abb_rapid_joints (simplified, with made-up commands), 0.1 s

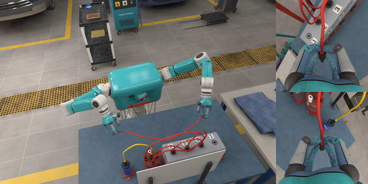R joints 102 78 -51 106 -84 86 -43, 518 -251 244, 55 22 -80, 20 -97 -13, 11, tips 0 -9 121, 10 0 121, 0 15 122, -15 0 122. L joints 142 75 -115 86 -59 64 -72, 583 301 243, 51 -20 -84, -26 -96 8, 14, tips 0 9 120, 9 0 120, 0 -19 123, -19 0 122. Torso joints 257. Base. Camera 1148 -230 1213, -68 15 -72, 28 96 -6
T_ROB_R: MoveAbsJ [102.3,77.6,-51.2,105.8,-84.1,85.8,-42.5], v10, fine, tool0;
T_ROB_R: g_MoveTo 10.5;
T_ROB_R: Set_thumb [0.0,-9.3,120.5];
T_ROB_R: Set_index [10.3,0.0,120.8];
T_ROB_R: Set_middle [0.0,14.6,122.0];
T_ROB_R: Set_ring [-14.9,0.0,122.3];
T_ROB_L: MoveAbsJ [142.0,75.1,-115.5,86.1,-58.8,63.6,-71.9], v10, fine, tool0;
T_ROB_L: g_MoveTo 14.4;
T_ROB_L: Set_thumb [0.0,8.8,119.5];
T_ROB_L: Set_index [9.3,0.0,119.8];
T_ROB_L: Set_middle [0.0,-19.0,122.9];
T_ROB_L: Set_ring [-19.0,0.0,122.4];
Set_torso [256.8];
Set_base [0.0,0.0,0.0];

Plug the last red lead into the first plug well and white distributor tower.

T_ROB_R: MoveAbsJ [102.8,76.4,-50.7,110.3,-89.7,81.7,-30.5], v200, fine, tool0;
T_ROB_R: g_MoveTo 0.0;
T_ROB_R: Set_thumb [0.0,16.0,101.0];
T_ROB_R: Set_index [-25.2,0.0,88.2];
T_ROB_R: Set_middle [0.0,-24.6,86.8];
T_ROB_R: Set_ring [25.4,0.0,86.9];
T_ROB_L: MoveAbsJ [142.9,78.6,-116.1,89.4,-61.6,57.5,-64.3], v150, fine, tool0;
T_ROB_L: g_MoveTo 0.6;
T_ROB_L: Set_thumb [0.0,-23.2,87.5];
T_ROB_L: Set_index [-30.6,0.0,68.5];
T_ROB_L: Set_middle [0.0,31.4,63.4];
T_ROB_L: Set_ring [30.8,0.0,64.8];
